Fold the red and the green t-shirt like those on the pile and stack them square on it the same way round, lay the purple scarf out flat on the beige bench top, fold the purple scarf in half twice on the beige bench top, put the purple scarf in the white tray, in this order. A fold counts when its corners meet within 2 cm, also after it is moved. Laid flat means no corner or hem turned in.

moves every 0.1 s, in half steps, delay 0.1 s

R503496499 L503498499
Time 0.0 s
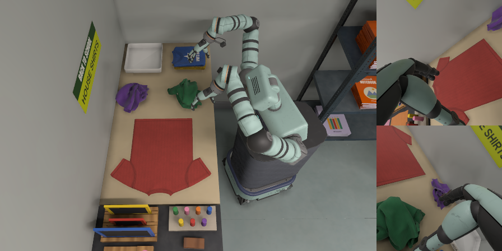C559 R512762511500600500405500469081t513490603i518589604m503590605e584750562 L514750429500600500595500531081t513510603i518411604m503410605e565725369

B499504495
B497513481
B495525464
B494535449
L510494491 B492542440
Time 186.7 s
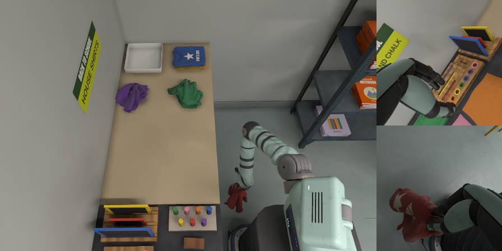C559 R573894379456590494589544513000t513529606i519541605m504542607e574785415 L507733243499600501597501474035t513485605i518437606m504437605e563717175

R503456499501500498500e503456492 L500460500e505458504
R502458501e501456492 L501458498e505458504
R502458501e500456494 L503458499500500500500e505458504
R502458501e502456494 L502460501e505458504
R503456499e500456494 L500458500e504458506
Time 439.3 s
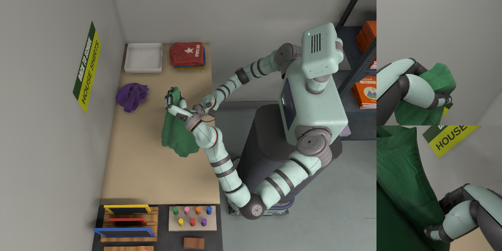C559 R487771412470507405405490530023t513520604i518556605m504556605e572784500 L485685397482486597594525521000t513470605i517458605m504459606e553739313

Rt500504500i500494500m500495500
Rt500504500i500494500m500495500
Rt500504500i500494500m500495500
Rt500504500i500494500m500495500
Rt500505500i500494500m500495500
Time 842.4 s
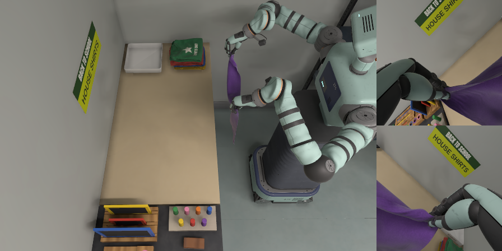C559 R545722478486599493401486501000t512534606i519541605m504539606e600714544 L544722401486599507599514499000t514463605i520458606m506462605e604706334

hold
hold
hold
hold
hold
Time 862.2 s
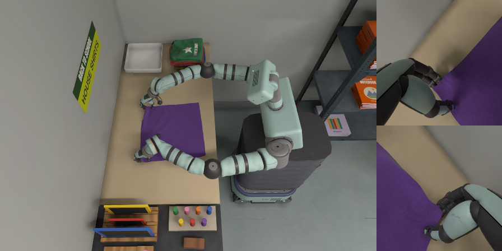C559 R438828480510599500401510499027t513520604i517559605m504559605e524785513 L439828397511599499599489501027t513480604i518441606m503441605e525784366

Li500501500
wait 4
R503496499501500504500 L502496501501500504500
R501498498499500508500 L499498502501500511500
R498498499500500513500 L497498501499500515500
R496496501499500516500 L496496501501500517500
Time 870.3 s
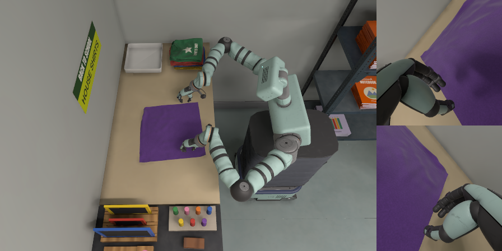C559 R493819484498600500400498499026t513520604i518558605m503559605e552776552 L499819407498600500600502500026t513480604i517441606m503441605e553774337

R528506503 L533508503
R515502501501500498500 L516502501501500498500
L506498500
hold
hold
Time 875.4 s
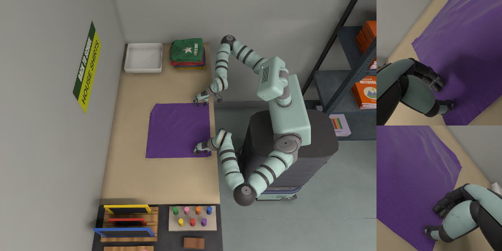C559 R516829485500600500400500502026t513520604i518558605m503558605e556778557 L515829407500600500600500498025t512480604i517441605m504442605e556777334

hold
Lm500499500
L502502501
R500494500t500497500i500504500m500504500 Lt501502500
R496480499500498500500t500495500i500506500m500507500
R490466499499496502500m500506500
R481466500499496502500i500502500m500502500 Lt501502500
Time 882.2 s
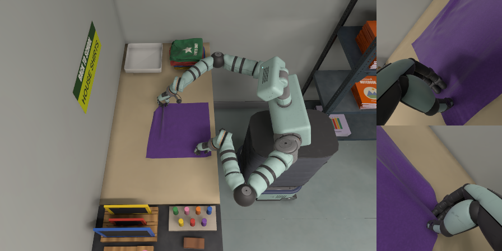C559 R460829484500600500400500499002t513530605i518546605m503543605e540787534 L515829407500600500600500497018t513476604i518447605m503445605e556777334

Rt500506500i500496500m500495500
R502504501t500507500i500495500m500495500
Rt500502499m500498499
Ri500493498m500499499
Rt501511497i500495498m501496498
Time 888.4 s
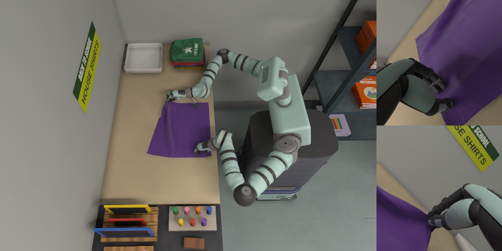C559 R468817484433574500426433499000t514535605i520543606m502538605e551796550 L515829407500600500600500497018t513477604i517447605m503445605e556777334

R514508496
R515508494
R515506494501500498500
R515508494
R514508496
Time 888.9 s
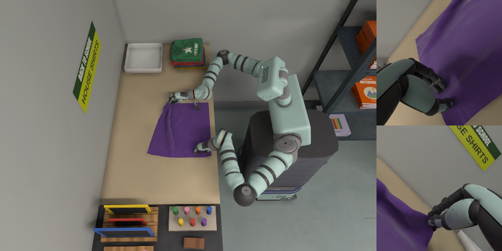C559 R472820482434576500424434499000t514535605i520543606m502538605e551798550 L515829407500600500600500497018t513477604i517447605m503445605e556777334

R512508496501500498500
R510508495499500496500e496498494
R510510495500500494500
R508510496501500490500
R505510498499500489500
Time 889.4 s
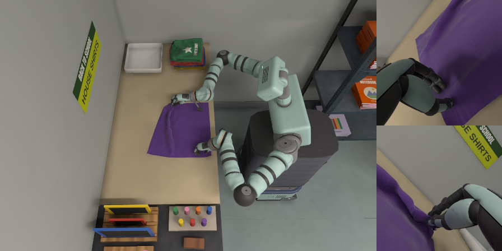C559 R475824481438578500422438499000t514535605i520543606m502538605e551799550 L515829407500600500600500497018t513477604i517447605m503445605e556777334

R505508498499500491500
R505504498
R503500499501500498500
hold
hold
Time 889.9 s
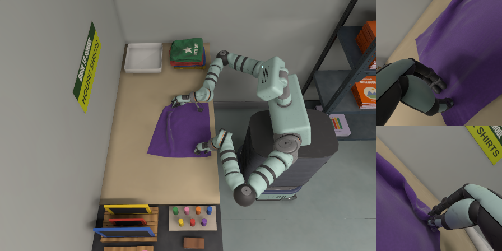C559 R475826480442582500418442499000t514535605i520543606m502538605e551799549 L515829407500600500600500497018t513477604i517447605m503445605e556777334

Rt501524490m502494497
Rt500514494i497494497m501501499
Rt499495499i498508500m500514501
Rt499482499i499517500m500524500
Rt498478499i499517499m501523500
Ri499515499m501516500
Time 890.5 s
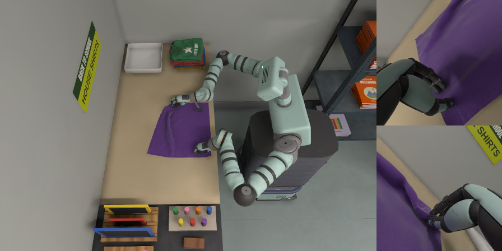C559 R475826480442582500418442499013t514527605i518553606m503554605e551799549 L515829407500600500600500497018t513477604i517447605m503445605e556777334

Rt499491500i499507500m500506500
Rt500497500i500503500
hold
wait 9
R503496499t501500501
R505490498499500496500
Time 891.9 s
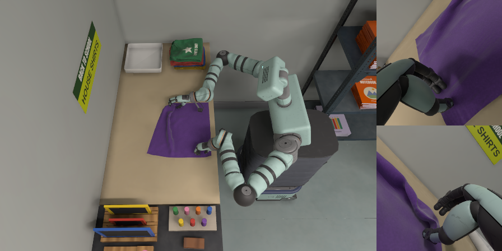C559 R475826480442582500418442499036t512515604i518564605m503564605e551799549 L515829407500600500600500497018t513477604i517447605m503445605e556777334

R508484496499502491500
R504478495499504485500
R499474491499506478500t500500499
R495470490498510474500
R495472490498510474500
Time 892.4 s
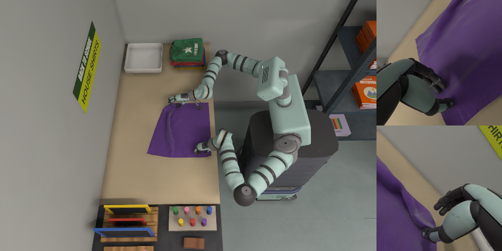C559 R476821479454589501411454503036t513515605i518564605m503564605e549796547 L515829407500600500600500497018t513477604i517447605m503445605e556777334

R494476487498508474500
R492480487498510474500
R492486487498514476500e477476463
R489488488497516478500
R487490489496518480500
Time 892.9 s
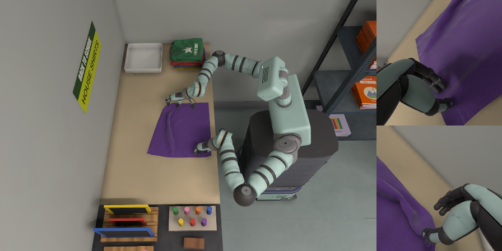C559 R474817475477597503404477514036t513515604i518564605m503564605e542789538 L515829407500600500600500497018t513477604i517447605m503445605e556777334

R486492487496518482500
R484494486496518482500
R483496488496518482500
R489496490497514484500
R494496494497508490500
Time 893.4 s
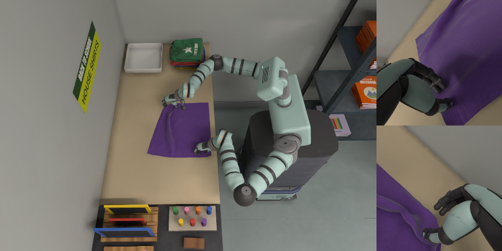C559 R470816472497600501405496531036t513515604i518564605m503564605e537785526 L515829407500600500600500497018t513477604i517447605m503445605e556777334

R497496497498504495500
hold
hold
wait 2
R503504497502504501500
R504510493502508501500
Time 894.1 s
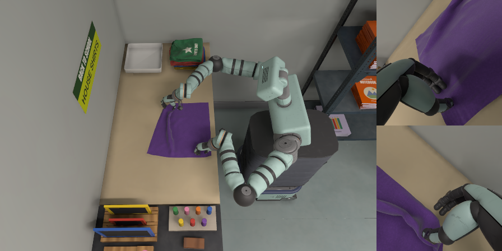C559 R469816471500600500406500534036t513515604i518564605m503564605e536784523 L515829407500600500600500497018t513477604i517447605m503445605e556777334

R504516489500510500500
R505522487499512502500
R506524489499512502500
R506524494500512500500
R504524495
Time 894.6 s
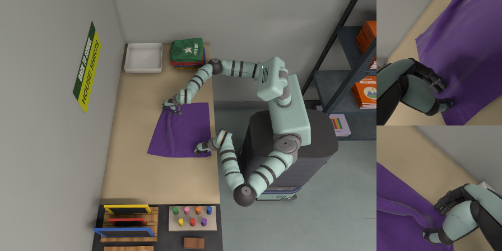C559 R470823468500600500410500544036t513515604i518564605m503564605e535786519 L515829407500600500600500497018t513477604i517447605m503445605e556777334

R503524497500504500500
R504520499
R504514499
hold
R502498501
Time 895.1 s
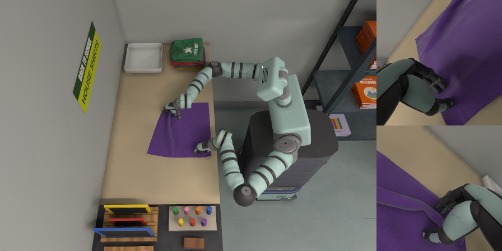C559 R470828467500600500411500546036t513515604i518564605m503564605e535789518 L515829407500600500600500497018t513477604i517447605m503445605e556777334

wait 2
R502498501
hold
R502500501
hold
R502500501
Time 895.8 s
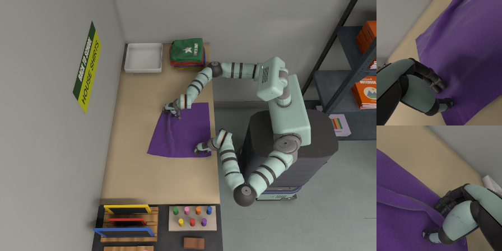C559 R470829467500600500411500546036t513515604i518564605m503564605e535789518 L515829407500600500600500497018t513477604i517447605m503445605e556777334

hold
R504500501
hold
R502500501i500499500
hold
Rt499500500m501500500
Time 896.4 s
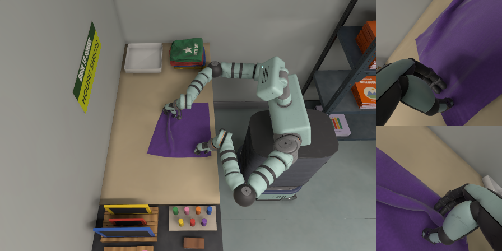C559 R470829467500600500411499546036t513515604i518564605m504564605e535789518 L515829407500600500600500497018t513477604i518447605m503445605e556777334

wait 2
Rt500502501i500497500m500498500
R504500499t500504500i500495500m500495500
R504502499t500505500i500495500
R504502499t500505500i500495500m500495500
R504502499i500495500m500495500
R506502500t500504500i500495500m500495500
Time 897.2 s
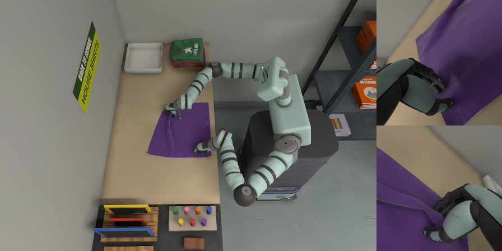C559 R471829467500600500411500546027t513519604i518559605m504558605e535789518 L515829407500600500600500497018t513476604i518447605m503445605e556777334

Rt500504500i500495500m500495500
R504502499t500504500i500494500m500495500
R504502499t500505500i500494500m500495500
R506502500t500505500i500494500m500495500
Rt500505500i500494500m500495500
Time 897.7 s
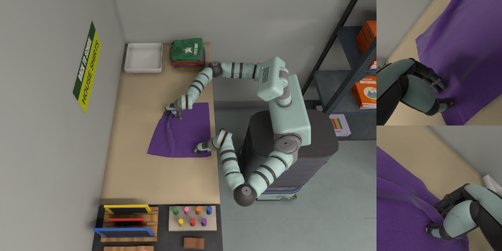C559 R472829467500600500411500546014t513524605i518551606m504551605e535789518 L515829407500600500600500497018t513476604i518447605m503445605e556777334

R504502499t500505500i500494500m500495500
R506502500t500505500i500494500m500495500
Rt500506500i500494499m500495500
Rt500506500i500493498m500495500
R502504501t500506500m500495500
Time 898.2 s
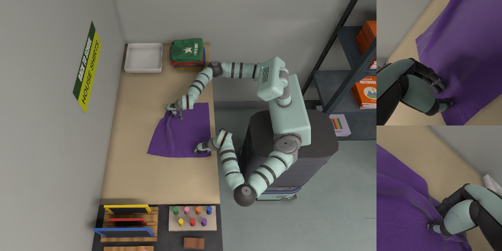C559 R472829466500600500411500546002t513529605i518543606m504544606e535789518 L515829407500600500600500497018t513476604i518447605m503445605e556777334

Rt500502499m500494499
R501504503t501511497i499494498m500497498
Rt502519493i498489495m500494496
R502502501t503526490i497485493m500493496
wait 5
R501494503 L501500503
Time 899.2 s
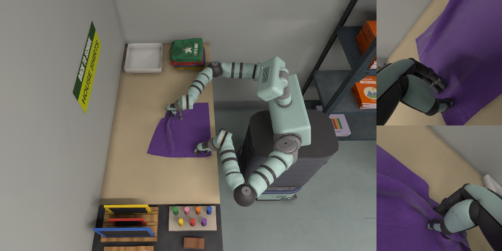C559 R472829466500600500411500546000t512530605i519542605m502542606e535789518 L515829407500600500600500497018t513476604i518447605m503445605e556777334

R502486505501500503500 L501500504
R502476505i497485493m502491495 L499500508
R502468505501498503500t503526489 L497500509t500499500
R500466506503498503500 L496500511500502500500
R500468506503498503500 L496500511
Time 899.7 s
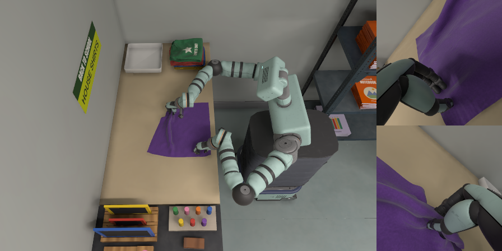C559 R472823467498600502411497545000t512530605i517541605m504542606e535786519 L514829409500600500600500497018t512476604i517447605m503445605e555777335

R500470506501498504500 L494500513
R500468506501496504500 L494500513
R500468506501496504500 L495500515
R501470509502494505500 L493500515
R501470509502492505500 L492500516
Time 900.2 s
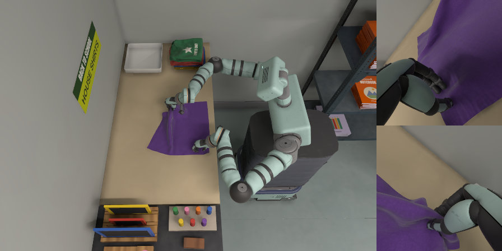C559 R472815469493600503409493542000t512530605i517541605m504542606e536783521 L512829412500600500600500497017t512476604i517447605m503445605e552778338

R499470508502494505500 L492500516
R497468508502494505500 L492500518
R499468508502492505500 L491500520
R499470508502492507500 L489500520
R499470508502492507500 L489500520
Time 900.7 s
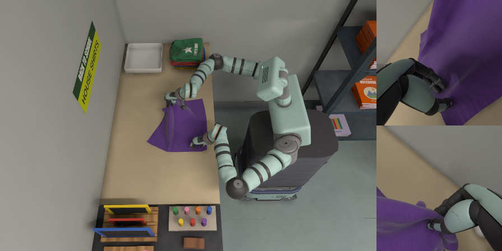C559 R471808471488599505407488536000t512530605i517541605m504542606e536780524 L509829416500600500600500497017t512476604i517447605m503445605e549778342

R499470508502492505500 L488500521
R500470506502492505500 L488500523
R500468506502492507500 L485500525
R499470508502492507500 L485500525
R500476506502494505500 L489500520
